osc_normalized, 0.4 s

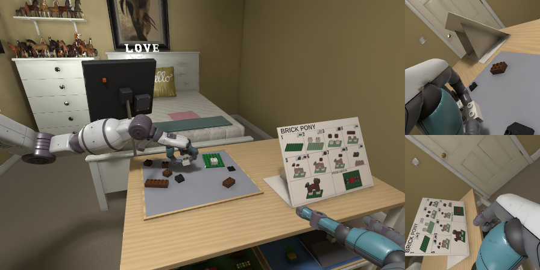R 671 -533 252, 52 82 -24, 76 -57 -31, 119, tips 21 -14 152, 30 130 154, 6 130 155. L 763 61 74, 35 -8 -93, -72 62 -32, 13, tips 25 -35 133, 26 -81 135, 9 -55 79. Base. Camera 303 -574 541, 60 69 -40, 75 -66 0

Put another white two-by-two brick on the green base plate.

[0.000, 0.000, 0.000, 0.000, 0.000, 0.000, -1.00, 0.000, 0.000, 0.000, 0.000, 0.000, 0.000, 0.000, 0.000, 0.000, 0.649, 0.120, -0.045, 0.009, 0.131, 0.107, 1.00, 0.000, 0.000, 0.000, 0.000, 0.000, 0.000, 0.000, 0.000, 0.000, 0.000, 0.000, 0.000]
